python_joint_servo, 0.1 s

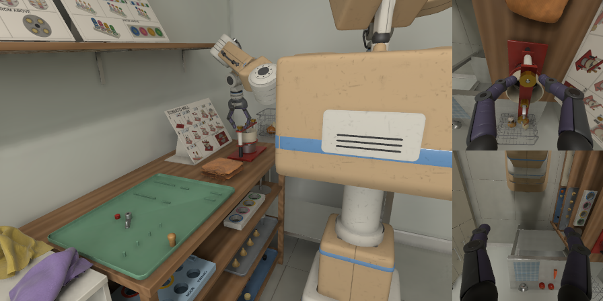R joints 141 -10 -100 90 -68 49 106, 283 14 329, 0 0 -100, 0 100 0, 126, tips 0 -74 146, 0 74 147. L joints -51 129 20 69 -50 30 27, 446 579 176, 18 2 -98, -15 99 0, 37, tips 0 27 146, 0 -26 146. Torso joints 544. Base. Camera -770 -8 518, 83 46 -33, 47 -88 -5
right.servo_j([2.458, -0.180, -1.745, 1.574, -1.182, 0.853, 1.852])
right.gripper.move(0.126)
right.move_thumb(0.000, -0.074, 0.146)
right.move_index(0.000, 0.074, 0.147)
left.servo_j([-0.882, 2.257, 0.357, 1.208, -0.880, 0.531, 0.476])
left.gripper.move(0.037)
left.move_thumb(0.000, 0.027, 0.146)
left.move_index(0.000, -0.026, 0.146)
torso.move(0.544)
base.move(0.000, 0.000, 0.000)

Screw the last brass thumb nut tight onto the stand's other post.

right.servo_j([2.457, -0.181, -1.745, 1.572, -1.181, 0.853, 1.852])
left.servo_j([-0.980, 2.326, 0.451, 1.099, -1.021, 0.536, 0.910])
left.move_thumb(0.000, 0.028, 0.146)
left.move_index(0.000, -0.027, 0.146)
